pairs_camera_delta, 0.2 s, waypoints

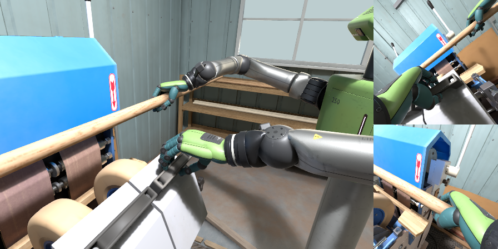R -97 -50 776, -36 93 -6, -93 -36 6, 0, tips 19 52 119, 23 61 123, 6 34 98, -10 27 83, -21 38 101. L -21 93 491, -55 67 50, 73 68 -11, 20, tips 15 -31 124, 22 -66 126, 4 -66 126, -13 -67 122, -27 -62 109. Camera 1422, 4 -93 -37

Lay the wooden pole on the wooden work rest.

R: position x=-2 y=+2 z=+1 rotation rx=-2.2 ry=-0.4 rz=+0.9 thumb thumb_x=+1 thumb_y=+23 thumb_z=-15 index index_x=+0 index_y=-11 index_z=-3 middle middle_x=+0 middle_y=-5 middle_z=-7 ring ring_x=+0 ring_y=-4 ring_z=-7 little little_x=+2 little_y=-1 little_z=-1 | L: position x=+2 y=+2 z=+1 rotation rx=+0.6 ry=+0.4 rz=-0.8 grip=-14 thumb thumb_x=+1 thumb_y=-14 thumb_z=-4 index index_x=-1 index_y=+10 index_z=-2 middle middle_x=+0 middle_y=+5 middle_z=-1 ring ring_x=+0 ring_y=+2 ring_z=-1 little little_x=+0 little_y=+1 little_z=+0
